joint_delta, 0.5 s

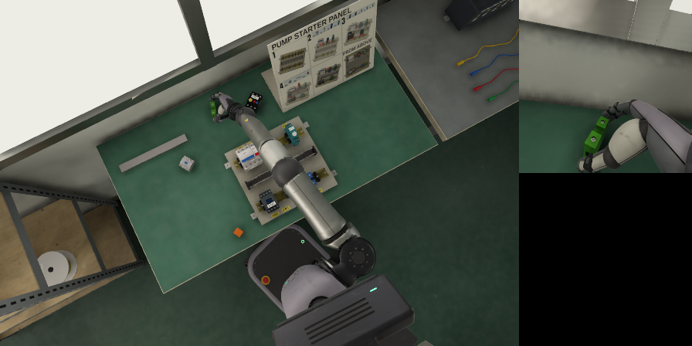R joints 94 7 -12 41 -93 14 149, 745 -229 42, 38 48 -79, 78 -62 0, 71, tips 12 -3 104, 20 81 105, 5 81 105, -8 34 55. Torso joints 806. Base. Camera 304 -37 1204, 12 -12 -99, -71 -71 0

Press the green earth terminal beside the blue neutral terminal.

R498500502499503498495488t500507500i500494500m500495500r500500499 B500500500
